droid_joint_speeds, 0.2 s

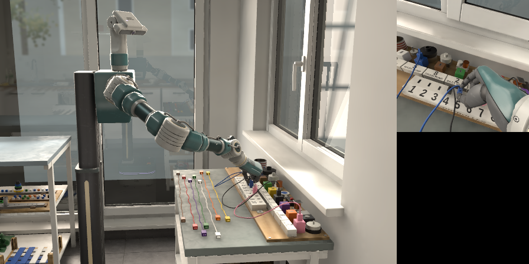R joints 56 51 -81 90 47 -31 67, 611 -144 869, 5 42 -91, 100 -6 2, 3, tips 15 34 124, 17 60 125, 6 45 62, -10 43 56, -22 42 51. Torso joints 766. Base. Camera 187 -1806 1434, 11 97 -20, 99 -11 1

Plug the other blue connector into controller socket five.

[0.08, -0.14, -0.01, 0.14, -0.55, -0.68, 0.14, 1.00, 0.000, 0.000, 0.000, 0.000, 0.000, 0.000, 0.000, 0.000, 0.000, 0.000, 0.000, 0.000, 0.000, 0.000, 0.000, 0.000, 0.000, 0.000, 0.00]
